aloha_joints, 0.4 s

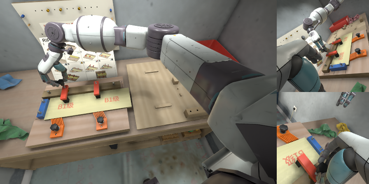R joints 92 17 -82 74 103 -63 -48, 730 144 159, 0 0 -100, -14 99 0, 24, tips 22 36 153, 34 80 154, 9 81 154. L joints 84 77 -74 79 144 -74 -87, 636 513 240, 9 -34 -94, -22 91 -35, 119, tips 21 14 152, 30 -130 154, 6 -130 154. Torso joints 528. Base. Head -27 54. Camera 144 -32 654, 53 -27 -81, -46 -89 0
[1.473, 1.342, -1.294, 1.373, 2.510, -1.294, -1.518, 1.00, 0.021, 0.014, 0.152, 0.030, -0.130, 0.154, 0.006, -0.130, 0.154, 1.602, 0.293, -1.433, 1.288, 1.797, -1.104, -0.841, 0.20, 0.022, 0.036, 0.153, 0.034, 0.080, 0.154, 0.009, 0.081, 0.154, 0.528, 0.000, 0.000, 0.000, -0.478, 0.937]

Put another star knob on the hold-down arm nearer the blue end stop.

[1.472, 1.342, -1.294, 1.371, 2.512, -1.295, -1.521, 1.00, 0.021, 0.014, 0.152, 0.030, -0.130, 0.154, 0.006, -0.130, 0.154, 1.591, 0.286, -1.431, 1.278, 1.792, -1.095, -0.852, 0.07, 0.023, 0.047, 0.150, 0.033, 0.074, 0.152, 0.009, 0.075, 0.152, 0.528, 0.000, 0.000, 0.000, -0.477, 0.937]
